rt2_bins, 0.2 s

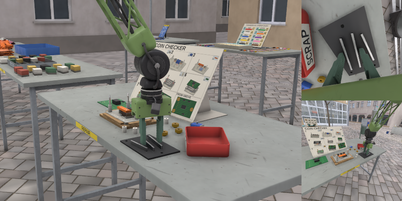R 799 -201 863, 0 0 -100, -99 15 0, 42. Base. Camera 264 -1069 1245, 51 83 -24, 85 -52 0

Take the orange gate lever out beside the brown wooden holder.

0 128 130 138 128 128 128 152 128 128 128
